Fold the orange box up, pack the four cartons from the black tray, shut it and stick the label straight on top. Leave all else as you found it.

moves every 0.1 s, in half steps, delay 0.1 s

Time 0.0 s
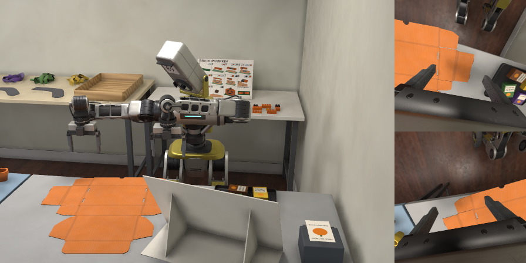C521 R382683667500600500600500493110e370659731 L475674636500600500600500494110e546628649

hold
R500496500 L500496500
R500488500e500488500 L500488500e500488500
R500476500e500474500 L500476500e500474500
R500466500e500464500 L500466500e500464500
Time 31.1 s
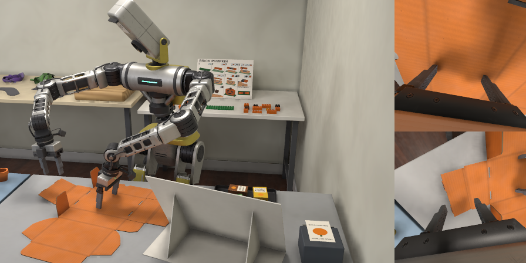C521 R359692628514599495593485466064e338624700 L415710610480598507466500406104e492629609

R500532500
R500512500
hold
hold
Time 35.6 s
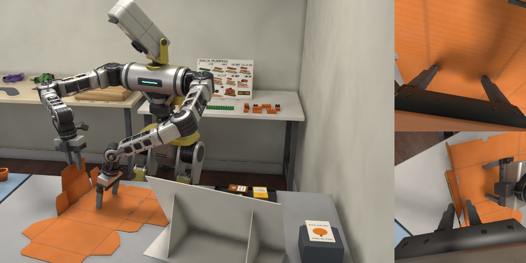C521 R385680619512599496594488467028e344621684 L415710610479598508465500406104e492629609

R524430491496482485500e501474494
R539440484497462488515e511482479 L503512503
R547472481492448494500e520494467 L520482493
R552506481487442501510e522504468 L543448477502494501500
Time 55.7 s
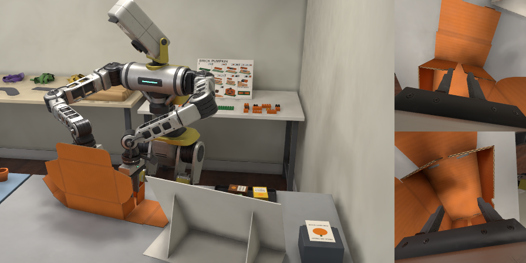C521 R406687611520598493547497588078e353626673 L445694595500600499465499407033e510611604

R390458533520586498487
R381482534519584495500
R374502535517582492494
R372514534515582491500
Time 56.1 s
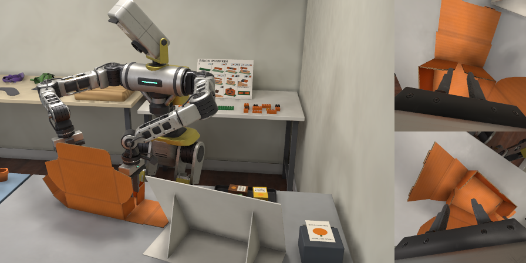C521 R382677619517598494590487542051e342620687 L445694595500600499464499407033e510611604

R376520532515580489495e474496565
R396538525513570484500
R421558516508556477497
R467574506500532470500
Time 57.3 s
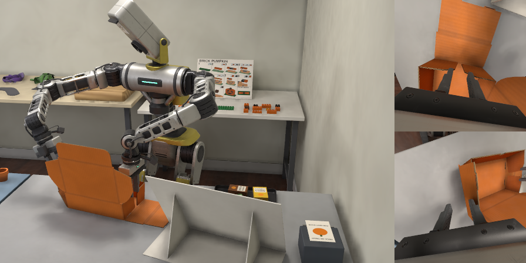C521 R372683621540591486586458471040e338624698 L445694595500600499464499407033e510611604

R565522476501500498510
R539532486
R520534489499500502508
R512530483496500514500
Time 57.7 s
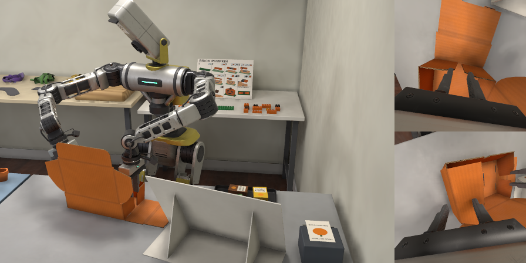C521 R387686615540591486586458471056e342627690 L445694595500600499464499407033e510611604

R507524473491502527506
R506532470481502529500e508492482
R507542475476502527494e507502490
R502542481478504532500
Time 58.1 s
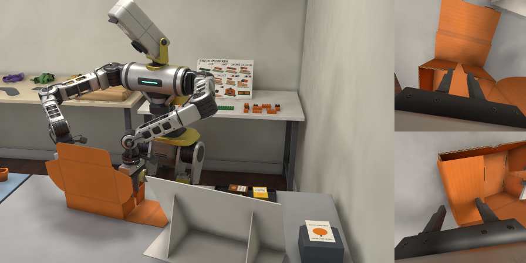C521 R389692611526594479591469473070e344627686 L445694595500600499464499407033e510611604

R497536488480508537490
R491530492478510536500
R485530494477510534489
R486534492478510530500
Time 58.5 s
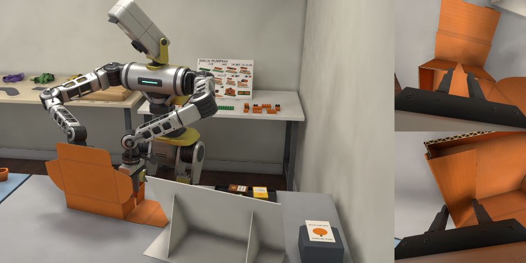C521 R389699609500593462595488472054e346629684 L445694595500600499464499407033e510611604

R491540490479508524495
R488536493
R485528500497500503483
R481520503
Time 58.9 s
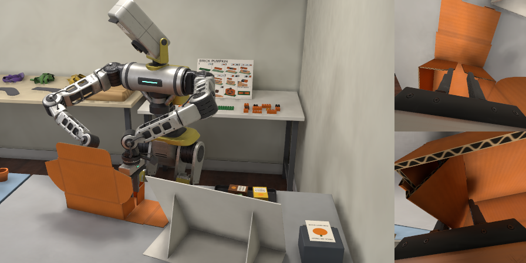C521 R386705608483585449595500467030e348635684 L445694595500600499464499407034e510611604

R488518503502500501490
R488518503504500500490
R491516501504500500490
R493514501504500500490
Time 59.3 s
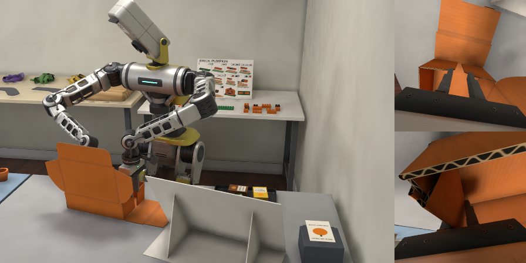C521 R385706608483584448595499468021e348636685 L445694595500600499464499407033e510611604

R494512499504500500491
R496512500504500500492
R496510498504500502492
R498510499504498502493
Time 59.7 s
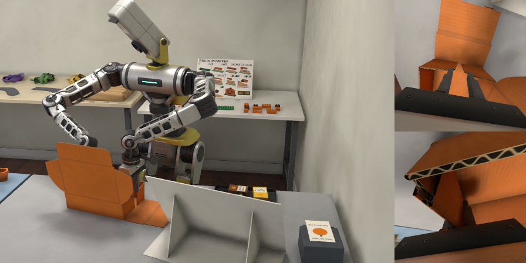C521 R385706608483584449594499467014e348636685 L445694595500600499464499407033e510611604

R499510497503498499494
R501510498503498499494
R501510498503498499495
R502508496503498499495
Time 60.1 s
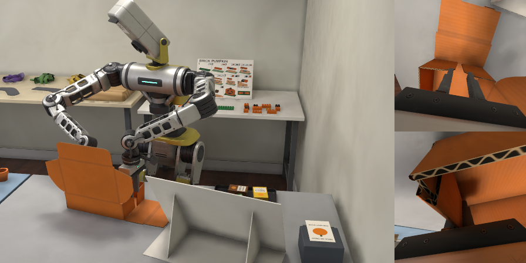C521 R384707609482584449594500467009e347636685 L445694595500600499464499407033e510611604

R502508496503498499495
R503508497
hold
R503508497
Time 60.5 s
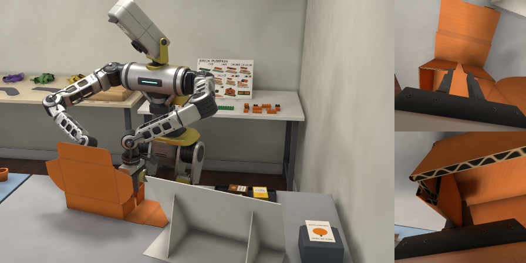C521 R384707609482584449594500467008e348636685 L445694595500600499464499407032e510611604

hold
hold
hold
R503508499501500498500 L503498497503498499500
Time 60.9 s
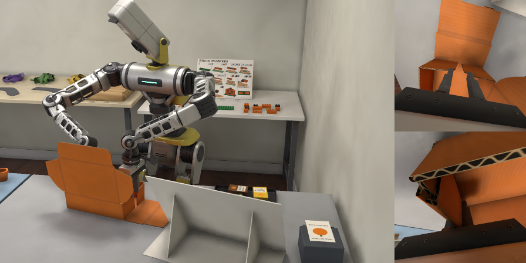C521 R384707609482584449594501467008e348636685 L445694595500600499464499407032e510611604

R503508503e502506501 L508476497503492499497e509480499
R503506503500500496500e497496503 L513474495504472502495
R500502504499500493500 L520482493506450502494
R498500504499500491500 L527490492506432502500
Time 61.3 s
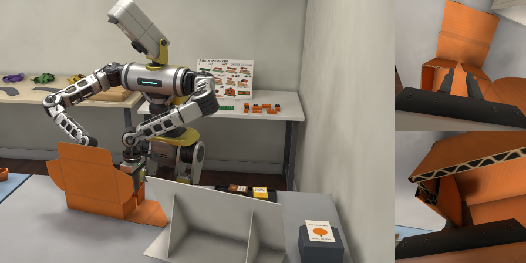C521 R384707609482584449594499466008e347635685 L446691594500600501474501404030e512608604

R497498501499500491500 L533490490507424503496
L533488488507420505500e545490506
R500498500499500497500 L533490488507418503496e543490507
L533490490507418503500e538492508
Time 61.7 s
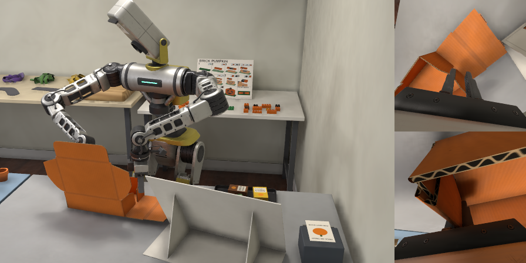C521 R384706609486585449594495466008e346635687 L453688592496600504528505404023e521607605

L533490488507420503496
L533492488507420503500
L536494487507422503496
L554496480508440508500
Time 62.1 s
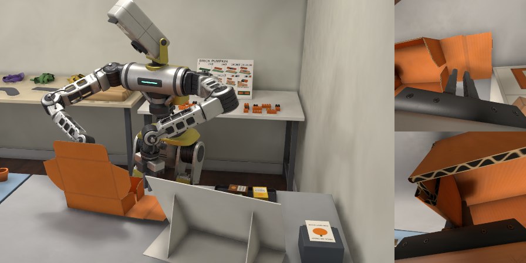C521 R384706609487585448594494466008e346635688 L461686589489599505582512444011e532606608

L577502472508462512497e574506530
L595514467508482517500e585512541
L597530466508496521494e578526542
L576562474509500524500e548538529
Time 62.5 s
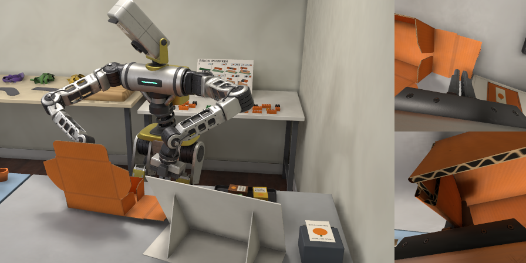C521 R384706609487585448594494466008e346635688 L476686584480598507592521467006e545607614

L546590483508500523500
L518596493504500515500
L497582501
L471550512
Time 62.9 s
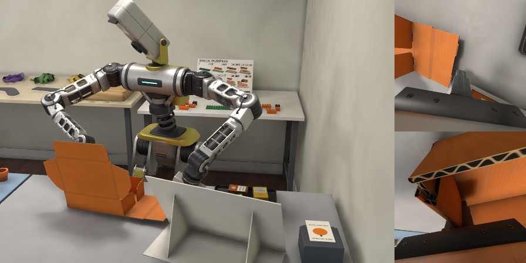C521 R384706609487585448594494466008e346635688 L487703580465593513587537469000e551617617

L454518517
R500504500501500503500 L460494513500500504500
R501508498502500505500 L475480509502500510500
R507510499502500505500 L476452509
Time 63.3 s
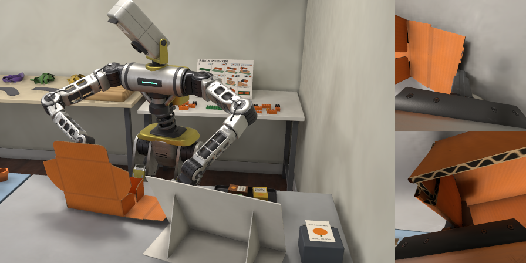C521 R383707609485585449594496466008e346635687 L480709582464592513587539469000e547620615

R509512499503500503500 L468424513503502503500e508466501
L457412514e498460495
R506514501 L446416520500500500514e492460492
L431428525500500500500
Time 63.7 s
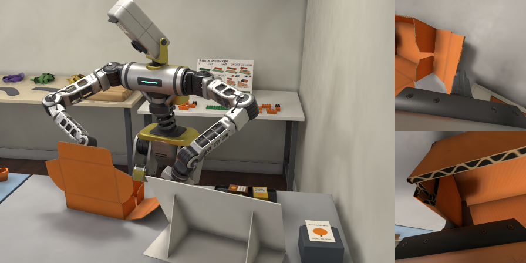C521 R384707609482584449594500466008e347635686 L474695585460591514585542469000e548614615

L421444527502502501532
L414468528
L413490530500500500514
L424510526e441498475
